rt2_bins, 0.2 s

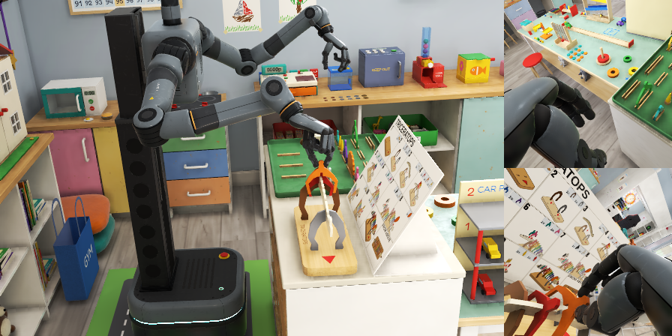R 488 -596 223, 6 -31 -95, 92 -35 17, 1, tips 17 33 123, 24 58 124, 6 44 64, -13 42 56. L 633 275 255, -22 -24 -95, -92 36 12, 42, tips 17 -17 124, 26 -76 125, 6 -76 124, -13 -40 66. Base. Camera 344 -1961 814, -2 92 -40, 100 0 -6

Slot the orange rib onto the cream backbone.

0 128 128 124 128 130 133 255 128 128 128 128 128 128 128 128 128 128 128 128 128 128 128 128 128 128 143 128 128 128 128 128 128 128 128 128 128 128 128 128 128 128
